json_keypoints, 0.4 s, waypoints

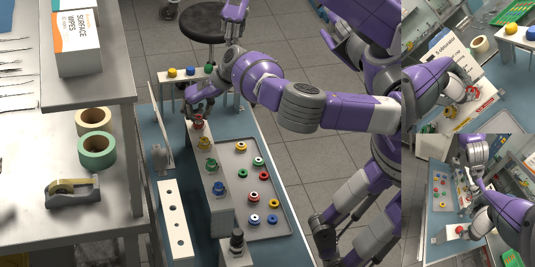R 376 -289 272, 1 -1 -100, 56 83 0, 41, tips 15 19 125, 23 75 126, 7 75 125, -10 40 66. L 523 -105 156, 0 -1 -100, -99 17 0, 16, tips 15 -29 125, 23 -61 126, 7 -61 125, -10 -41 61. Base. Camera 773 1155 1268, -15 -72 -68, -98 19 1
{"right": {"points": [374.9, -288.6, 391.9, 358.7, -314.4, 272.0, 392.7, -264.3, 271.9], "thumb": [15.4, 19.0, 124.6], "index": [23.4, 74.7, 125.9], "middle": [6.5, 74.5, 125.3], "ring": [-9.9, 40.2, 65.8]}, "left": {"points": [523.8, -104.3, 275.6, 505.3, -102.1, 155.7, 541.2, -108.1, 155.6], "thumb": [15.1, -29.3, 124.8], "index": [23.4, -60.5, 125.6], "middle": [6.6, -61.0, 125.1], "ring": [-9.9, -41.2, 61.3]}, "base": [0.0, 0.0, 0.000]}

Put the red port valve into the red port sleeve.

{"right": {"points": [374.9, -288.7, 392.0, 358.6, -314.3, 272.0, 392.6, -264.4, 271.9], "thumb": [15.3, 19.3, 124.6], "index": [23.9, 74.3, 125.9], "middle": [6.5, 73.9, 125.2], "ring": [-9.9, 40.1, 65.6]}, "left": {"points": [523.5, -104.1, 268.4, 512.3, -103.0, 148.5, 533.7, -106.5, 148.4], "thumb": [15.2, -33.8, 123.9], "index": [23.1, -58.8, 125.0], "middle": [6.5, -58.9, 124.5], "ring": [-9.9, -40.8, 61.5]}}
